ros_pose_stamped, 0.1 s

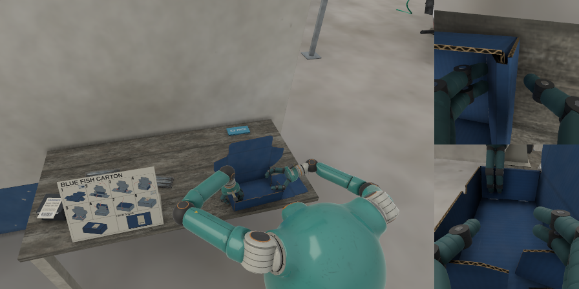R 474 -106 85, 10 96 -25, 99 -7 12, 61, tips 0 -40 145, 12 39 146, -12 39 146. L 466 113 37, 0 -18 -98, 10 98 -18, 40, tips 0 29 146, 12 -28 147, -12 -28 146. Base. Camera -284 518 1236, 67 -28 -69, -37 -93 2
right_pose: {position: {x: 0.4745, y: -0.1063, z: 0.0847}, orientation: {x: -0.552, y: -0.567, z: -0.480, w: 0.380}}
right_gripper: {position: 0.0611}
right_thumb: {thumb_x: 0.0000, thumb_y: -0.0396, thumb_z: 0.1448}
right_index: {index_x: 0.0115, index_y: 0.0385, index_z: 0.1464}
right_middle: {middle_x: -0.0115, middle_y: 0.0387, middle_z: 0.1464}
left_pose: {position: {x: 0.4663, y: 0.1130, z: 0.0367}, orientation: {x: 0.050, y: 0.995, z: -0.090, w: 0.004}}
left_gripper: {position: 0.0399}
left_thumb: {thumb_x: 0.0000, thumb_y: 0.0288, thumb_z: 0.1456}
left_index: {index_x: 0.0115, index_y: -0.0283, index_z: 0.1470}
left_middle: {middle_x: -0.0115, middle_y: -0.0281, middle_z: 0.1465}
base: {forward: 0.0000, left: 0.0000, turn_left: 0.000}

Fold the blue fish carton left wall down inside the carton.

right_pose: {position: {x: 0.4719, y: -0.1063, z: 0.0742}, orientation: {x: -0.548, y: -0.566, z: -0.486, w: 0.378}}
right_gripper: {position: 0.0626}
right_thumb: {thumb_x: 0.0000, thumb_y: -0.0416, thumb_z: 0.1458}
right_index: {index_x: 0.0115, index_y: 0.0388, index_z: 0.1465}
right_middle: {middle_x: -0.0115, middle_y: 0.0371, middle_z: 0.1459}
left_pose: {position: {x: 0.4669, y: 0.1172, z: 0.0372}, orientation: {x: 0.050, y: 0.995, z: -0.089, w: 0.003}}
left_gripper: {position: 0.0347}
left_thumb: {thumb_x: 0.0000, thumb_y: 0.0243, thumb_z: 0.1456}
left_index: {index_x: 0.0115, index_y: -0.0264, index_z: 0.1467}
left_middle: {middle_x: -0.0115, middle_y: -0.0286, middle_z: 0.1470}
